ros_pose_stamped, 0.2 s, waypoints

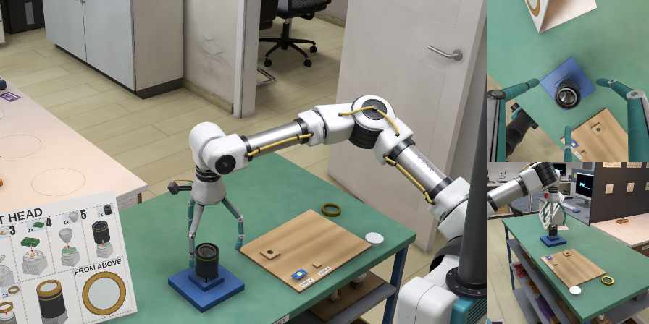R 626 70 130, 0 0 -100, 33 -94 0, 134, tips 0 -74 200, 64 37 200, -63 37 200. Base. Camera -357 993 1170, 59 -62 -51, -71 -71 4
pose: {position: {x: 0.6264, y: 0.0701, z: 0.1301}, orientation: {x: 0.986, y: 0.166, z: -0.002, w: 0.001}}
gripper: {position: 0.1345}
thumb: {thumb_x: 0.0000, thumb_y: -0.0740, thumb_z: 0.1998}
index: {index_x: 0.0637, index_y: 0.0367, index_z: 0.2001}
middle: {middle_x: -0.0634, middle_y: 0.0369, middle_z: 0.1999}
base: {forward: 0.0000, left: 0.0000, turn_left: 0.000}

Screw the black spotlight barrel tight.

pose: {position: {x: 0.6300, y: 0.0625, z: 0.1520}, orientation: {x: 0.986, y: 0.166, z: -0.002, w: 0.001}}
gripper: {position: 0.1638}
thumb: {thumb_x: 0.0000, thumb_y: -0.0910, thumb_z: 0.1998}
index: {index_x: 0.0787, index_y: 0.0457, index_z: 0.2001}
middle: {middle_x: -0.0784, middle_y: 0.0449, middle_z: 0.1999}
